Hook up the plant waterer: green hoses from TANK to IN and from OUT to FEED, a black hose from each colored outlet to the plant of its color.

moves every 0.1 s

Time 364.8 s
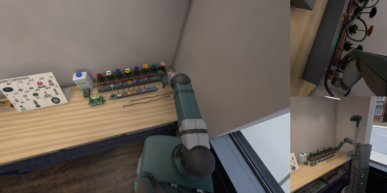C557 R549700451554550567424495565006t518532606i518562608m507544574e546606339 E510557

Rt500502500i501495500
Rt500503500i501495500
Rt500503500i500495500
R500501500t500498500i500495500
R501503501i500495500
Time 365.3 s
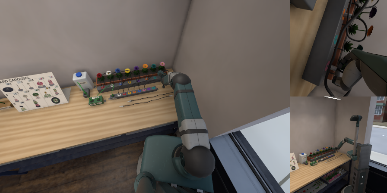C557 R549700451554550567424495565001t517534607i519555608m507544574e545606339 E510557

R502506501t501502499i501498499
R502508500500500499500t501508497i501495496m500500497
R501510500t502512495i502492494
R501513499t502514493i503488492m500500497
R501516498t502514493i502487492m500500497
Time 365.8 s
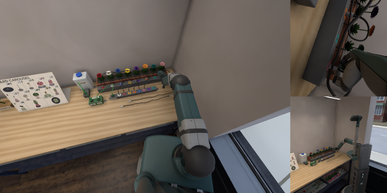C557 R550701452554549568424495565000t517535605i519554607m507544571e546608340 E510557

R501518497m500500497
R501516498499500500500m500500497
R501517497m500500497
hold
Rm500500497
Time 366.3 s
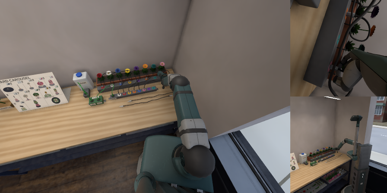C557 R549702453554549568424493565000t516536605i519554607m507544567e546610341 E510557

hold
hold
R502512498m500501498
R502508498i502487493
R501503499t502508496i501492495m500500501
